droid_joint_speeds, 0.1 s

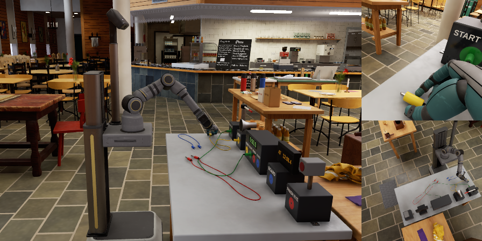R joints -28 55 -32 95 -70 -50 105, 571 156 12, -10 56 -82, 98 18 0, 10, tips 14 22 104, 13 54 105, 6 37 62. Torso joints 525. Base. Camera 203 -1855 588, 8 97 -23, 100 -8 2

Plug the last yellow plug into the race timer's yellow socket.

[0.00, 0.00, 0.00, 0.00, 0.00, 0.00, 0.00, 0.95, -0.005, 0.023, 0.001, 0.000, -0.024, 0.000, 0.000, 0.000, 0.000, 0.000, 0.000, 0.000, 0.00]
